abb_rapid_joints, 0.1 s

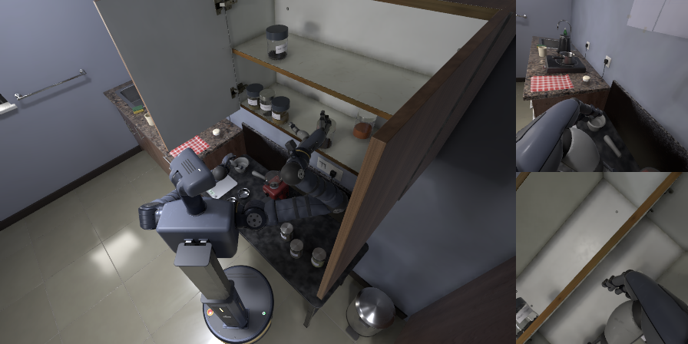R joints 146 82 -46 123 -116 109 -67, 240 -433 958, 98 18 6, 17 -96 21, 96, tips 15 -12 123, 21 104 125, 4 105 125, -12 106 121, -27 101 104. L joints 50 3 -61 118 -3 -104 117, 507 -95 461, 45 -61 -66, -81 -59 -1, 96, tips 15 13 123, 21 -101 126, 4 -106 125, -13 -107 121, -28 -103 103. Torso joints 855. Camera -476 -331 1513, 65 9 -75, 4 -100 -8
T_ROB_R: MoveAbsJ [145.8,81.5,-45.6,123.1,-116.0,108.7,-67.3], vmax, fine, tool0;
T_ROB_R: g_MoveTo 96.0;
T_ROB_R: Set_thumb [15.1,-11.7,122.8];
T_ROB_R: Set_index [21.1,103.6,124.9];
T_ROB_R: Set_middle [4.4,105.0,124.9];
T_ROB_R: Set_ring [-12.3,105.8,121.3];
T_ROB_R: Set_little [-27.2,100.8,104.2];
T_ROB_L: MoveAbsJ [49.8,3.2,-61.3,118.0,-2.7,-104.3,117.2], vmax, fine, tool0;
T_ROB_L: g_MoveTo 96.0;
T_ROB_L: Set_thumb [14.9,12.7,122.8];
T_ROB_L: Set_index [20.7,-101.2,125.6];
T_ROB_L: Set_middle [4.2,-106.2,125.5];
T_ROB_L: Set_ring [-12.6,-106.9,121.5];
T_ROB_L: Set_little [-27.7,-103.0,103.0];
Set_torso [855.1];

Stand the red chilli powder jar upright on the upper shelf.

T_ROB_R: MoveAbsJ [144.8,91.8,-43.9,129.0,-114.9,106.1,-68.7], vmax, fine, tool0;
T_ROB_R: Set_index [20.5,105.7,124.4];
T_ROB_R: Set_middle [4.5,104.6,125.2];
T_ROB_R: Set_ring [-12.2,106.0,121.3];
T_ROB_R: Set_little [-27.9,103.6,102.4];
T_ROB_L: MoveAbsJ [49.7,3.2,-61.3,118.1,-2.8,-104.3,117.2], vmax, fine, tool0;
T_ROB_L: Set_thumb [14.7,12.7,122.8];
T_ROB_L: Set_index [20.9,-105.1,124.1];
T_ROB_L: Set_middle [4.3,-106.4,125.4];
T_ROB_L: Set_ring [-12.5,-106.2,121.4];
T_ROB_L: Set_little [-28.1,-104.2,102.4];
